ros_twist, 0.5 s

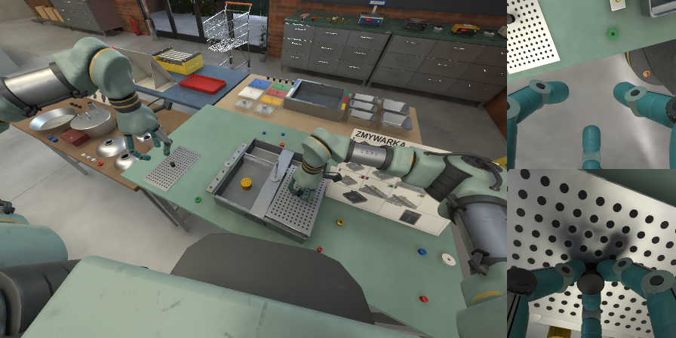R 453 -89 119, 0 0 -100, -88 47 0, 13, tips 0 -15 146, 12 7 146, -13 7 146. L 409 386 289, 0 0 -100, 0 -100 0, 46, tips 0 31 147, 27 -16 147, -27 -15 147. Base. Camera 102 18 661, 62 12 -78, 20 -98 0

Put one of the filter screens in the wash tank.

right_twist: {linear: {x: 0.005, y: 0.004, z: -0.013}, angular: {x: 0.01, y: 0.00, z: 0.02}}
right_gripper: {position: 0.025}
right_thumb: {thumb_x: 0.000, thumb_y: 0.000, thumb_z: 0.000}
right_index: {index_x: 0.000, index_y: 0.000, index_z: 0.000}
right_middle: {middle_x: 0.000, middle_y: 0.000, middle_z: 0.000}
left_twist: {linear: {x: 0.000, y: -0.001, z: 0.000}, angular: {x: 0.00, y: 0.00, z: 0.00}}
left_gripper: {position: 0.045}
left_thumb: {thumb_x: 0.000, thumb_y: 0.000, thumb_z: 0.000}
left_index: {index_x: 0.000, index_y: 0.000, index_z: 0.000}
left_middle: {middle_x: 0.000, middle_y: 0.000, middle_z: 0.000}
cmd_vel: {linear: {x: 0.000, y: 0.000}, angular: {z: 0.000}}
